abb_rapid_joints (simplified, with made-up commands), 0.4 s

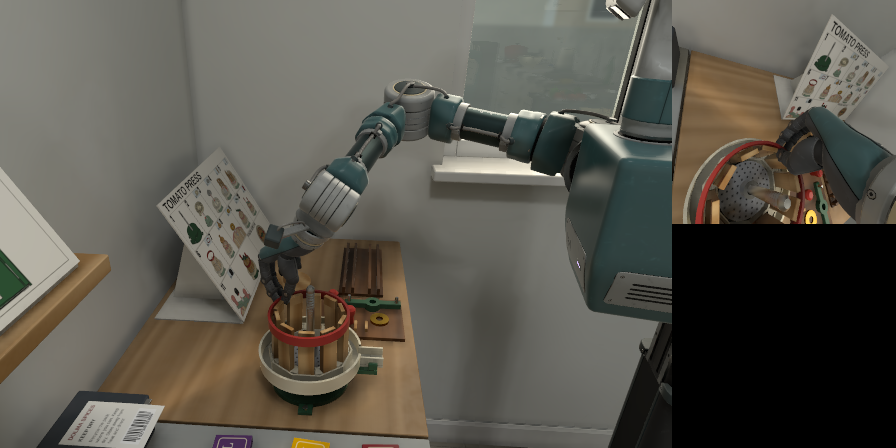R joints 98 17 -107 99 63 -84 110, 554 29 147, -6 3 -100, 91 -40 -7, 0, tips 13 42 122, 21 55 125, 5 54 123, -10 40 62, -21 40 56. Torso joints 698. Base. Camera 292 682 609, 23 -88 -42, -97 -26 2
MoveAbsJ [97.6,17.1,-107.5,99.0,62.6,-84.1,110.5], v10, fine, tool0;
g_MoveTo 0.0;
Set_thumb [13.5,41.6,122.3];
Set_index [20.8,55.2,124.5];
Set_middle [4.7,54.1,123.4];
Set_ring [-9.7,40.3,62.2];
Set_little [-20.9,39.5,56.1];
Set_torso [698.3];
Set_base [0.0,0.0,0.0];

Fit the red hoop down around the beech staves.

MoveAbsJ [97.4,18.4,-104.4,95.8,69.1,-83.2,104.4], v40, fine, tool0;
Set_thumb [20.8,76.3,101.5];
Set_index [19.1,34.4,114.6];
Set_middle [5.1,36.9,112.9];
Set_ring [-9.6,41.2,57.4];
Set_little [-20.9,40.5,53.4];
Set_base [-0.2,-0.2,0.0];
